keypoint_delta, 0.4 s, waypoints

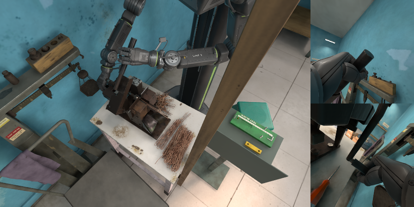R -287 895 606, 9 99 -13, -56 -6 -83, 0, tips 12 36 104, 18 43 106, 3 41 105, -10 42 102, -23 44 92. L -146 535 555, -87 21 45, 47 65 60, 0, tips 12 -37 103, 18 -39 104, 4 -40 104, -11 -38 102, -23 -61 92. Base. Camera 925, -2 87 50, 100 2 0

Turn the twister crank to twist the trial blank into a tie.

R500500500501499499501500499t501504499i499496498m500499499r500500500 L526527541517547492514542504t508485493i497515492m500504498l500501500
